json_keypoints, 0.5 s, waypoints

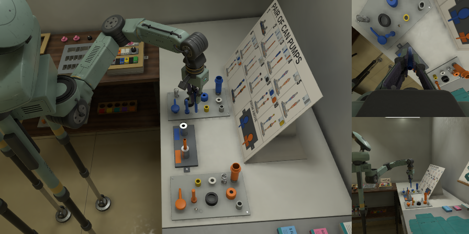R 689 5 182, 1 0 -100, 65 -76 0, 9. Base. Camera 505 -793 1053, 8 64 -77, 98 -20 -7
{"arm": {"points": [688.2, 4.9, 301.7, 679.5, 16.4, 181.7, 698.2, -5.6, 181.7]}, "base": [0.0, 0.0, 0.000]}

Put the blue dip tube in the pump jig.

{"arm": {"points": [629.2, -22.1, 275.0, 620.2, -12.0, 155.0, 637.4, -32.2, 155.0]}}
